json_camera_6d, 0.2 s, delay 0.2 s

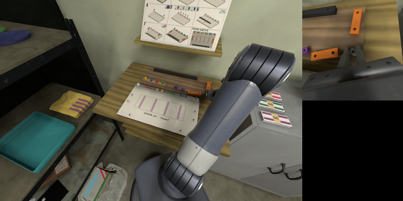R 386 -42 796, 2 -7 100, 100 3 -2, 20. Base. Camera 601, 0 -65 -76
{"arm": {"position": [0.386, -0.042, 0.796], "rotation": [0.027, -0.997, -0.073, 0.999, 0.029, -0.020], "gripper": 0.020}, "base": [0.000, 0.000, 0.000]}

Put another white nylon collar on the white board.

{"arm": {"position": [0.378, -0.053, 0.778], "rotation": [0.022, -0.997, -0.073, 1.000, 0.023, -0.014], "gripper": 0.000}, "base": [0.000, 0.000, 0.000]}
